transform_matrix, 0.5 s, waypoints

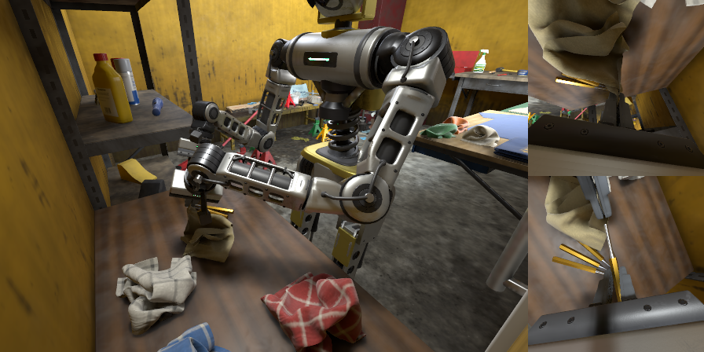R 439 -151 916, 40 19 -90, 90 -28 34, 13. L 474 -49 915, 8 -65 -75, 89 -29 34, 2. Base. Camera 590 516 1269, -46 -76 -46, -85 52 -2
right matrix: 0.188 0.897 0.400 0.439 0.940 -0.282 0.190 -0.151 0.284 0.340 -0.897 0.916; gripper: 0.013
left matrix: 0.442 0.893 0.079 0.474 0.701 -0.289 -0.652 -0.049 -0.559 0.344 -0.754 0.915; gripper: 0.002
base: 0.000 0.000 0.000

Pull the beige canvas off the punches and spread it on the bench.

right matrix: 0.188 0.897 0.401 0.440 0.940 -0.283 0.190 -0.151 0.284 0.341 -0.896 0.916; gripper: 0.000
left matrix: 0.434 0.894 0.110 0.473 0.718 -0.269 -0.642 -0.043 -0.545 0.357 -0.759 0.918; gripper: 0.000
base: 0.000 0.000 0.001
